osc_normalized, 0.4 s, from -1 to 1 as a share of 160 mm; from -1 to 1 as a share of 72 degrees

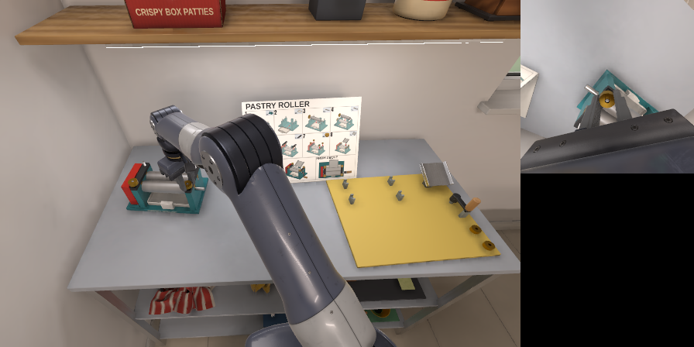R 550 349 135, 0 0 -100, -76 65 0, 25. Base. Head -3 46. Camera 22 151 718, 69 -3 -72, -5 -100 0

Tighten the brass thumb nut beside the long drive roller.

[-0.001, 0.000, 0.002, 0.001, 0.005, -0.001, 0.27, 0.000, 0.000, 0.000, 0.000, 0.000]
